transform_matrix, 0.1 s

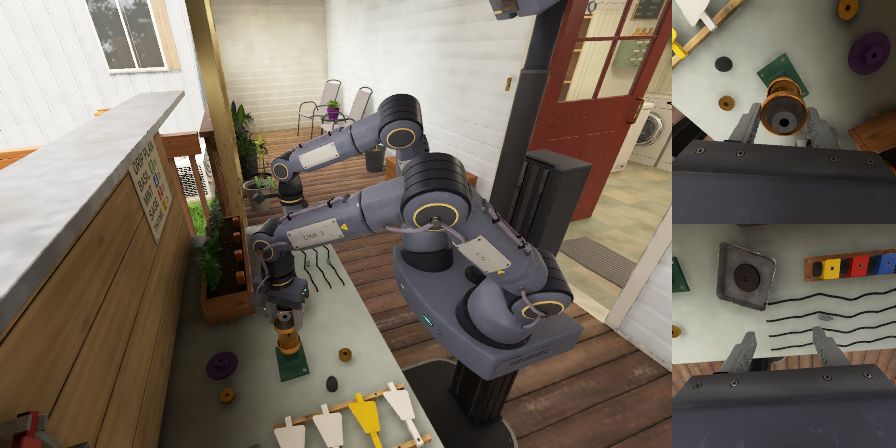R 452 -255 190, 0 0 -100, -1 -100 0, 71. L 535 14 143, 0 0 -100, 78 -63 0, 56. Base. Camera 568 536 690, -26 -83 -50, -95 31 -3
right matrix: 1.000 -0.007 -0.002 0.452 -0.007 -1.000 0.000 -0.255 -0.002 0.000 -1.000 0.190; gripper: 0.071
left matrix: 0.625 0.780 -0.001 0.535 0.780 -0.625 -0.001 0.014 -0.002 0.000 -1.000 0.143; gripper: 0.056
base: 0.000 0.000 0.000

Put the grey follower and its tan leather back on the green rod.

right matrix: 1.000 -0.007 -0.002 0.452 -0.007 -1.000 -0.002 -0.255 -0.002 0.002 -1.000 0.190
left matrix: 0.625 0.781 -0.002 0.535 0.781 -0.625 -0.001 0.014 -0.002 -0.001 -1.000 0.126; gripper: 0.050
